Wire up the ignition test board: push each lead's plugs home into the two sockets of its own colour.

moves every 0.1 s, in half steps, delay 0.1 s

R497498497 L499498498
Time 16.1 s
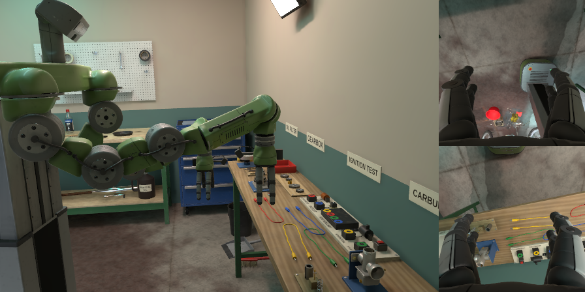C512 R532592511500600500509500600126t518426647i518574647m482574647r482426647e460546486 L482617593500600500491500400126t518574647i518426647m482426647r482574647e414581566

hold
hold
L496498499
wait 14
Lt500499500i500501500m500501500r500499500
R502500490497498497500t500506500i500494500m500494500r500506500 L499498496t500494500i500506500m500506500r500494500
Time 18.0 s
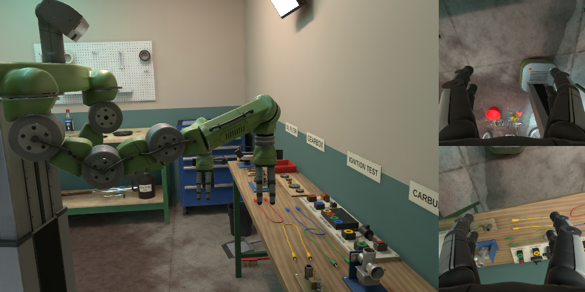C512 R532592510500600500509500600126t518426647i518574647m482574647r482426647e460546486 L482617593500600500491500400126t518574647i518426647m482426647r482574647e414581566

R510500478493494494500t500512500i500489500m500489500r500511500 L500498492500502500500t500488500i500512500m500512500r500488500
R522498462486490488500t500511500i500489500m500489500r500511500 L503500488499504498500t500489500i500512500m500512500r500488500
R532498446482486483500t500509499i500489499m500489499r500510499 L506500485497506497500t500491500i500511500m500511500r500489500
R545494427472480479500t500506500i500489500m500489500r500511500 L507500479497508497500t500494500i500511500m500511500r500489500
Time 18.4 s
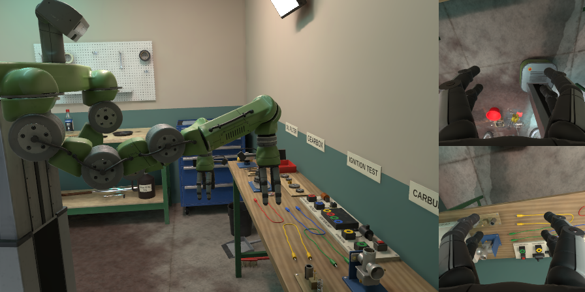C512 R537592503508599491502509600106t518439647i518561647m482561647r482439647e460547485 L483617591501600499488499401105t518561647i518440647m482440647r482560647e415581566

R555488413465476477500t500505500i500489500m500489500r500511500 L511500474497510497500t500495500i500511500m500511500r500489500
R563474396455470474500t500505500i500488500m500488500r500512500 L514502468495510497500t500495500i500511500m500511500r500489500
R568462385447466472500t500507500i500489498m500489498r500511498 L516502467493512496500t500493499i500511497m500511497r500489497
R569448381441464473500t500508500i500489493m500489493r500511493 L517502463493514494500t500492500i500511493m500511493r500489493
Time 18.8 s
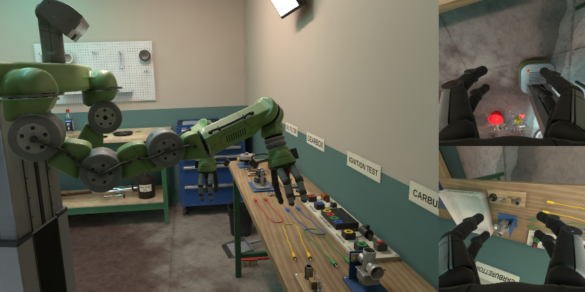C512 R551587481530589465486540590084t518446647i518547646m482547646r482453646e460550482 L487618585503600495480496402084t518553647i518453646m482453646r482547646e416582566

R563436386436464476500t500508500i500488487m500488487r500512487 L517500463493514494500t500491500i500512487m500512487r500488487
R558422393433466481500t500509498i500488486m500488486r500512486e496514484 L517500463493514494500t500491498i500512487m500512487r500488487
R549414401429468486500t500509494i500489490m500489490r500511490e494510484 L518500461494514492500t500491494i500511491m500511491r500489491
R542408414426470490500t500509491i500489496m500489496r500511496 L518500461496514493500t500492491i500511496m500511496r500489496
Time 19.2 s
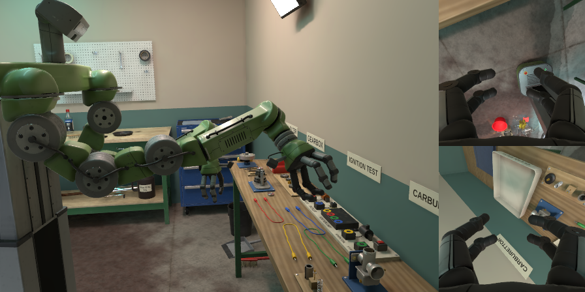C512 R564573460550564442475575562060t518456646i518532633m482532633r482467633e460552479 L491618578506599490471492405059t518543646i518468633m482468633r482532633e417583565

R535408426426472492500t500510488i500490499m500490499r500510499 L515498463493514494500t500490487i500510498m500510498r500490498
R528400439425474496500t500511490i500495500m500495500r500505500 L515498463493514494500t500489489i500506499m500506499r500494499
R521404450423478502500t500509493i500495500m500495500r500505500 L514500460494514492500t500491493i500506499m500506499r500494499
R517404463423482503500t500507497i500496500m500496500r500504500 L514498460494514492500t500493498
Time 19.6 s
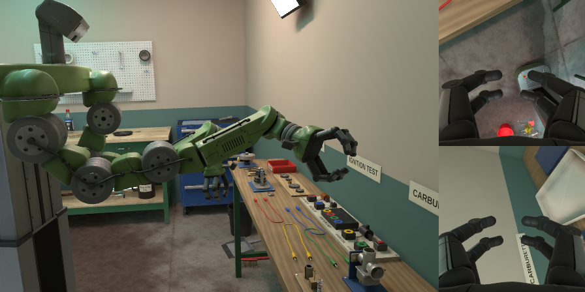C512 R573550443566522428469595501035t518471632i518522631m482522631r482477631e458557474 L495618569510598485459490409034t518529631i518478631m482478631r482522631e419585564

R513408474424484506500t500507499 L512498460493514494500t500495500i500503500m500503500r500497500
R508414485424486508500t500506500 L512498460493514494500t500495500
R506418493423488510500t500505500 L512498460493514494500
R505426505422490514500t500500499r500501500 L510496459493512494500t500493497i500508496m500508496r500492496
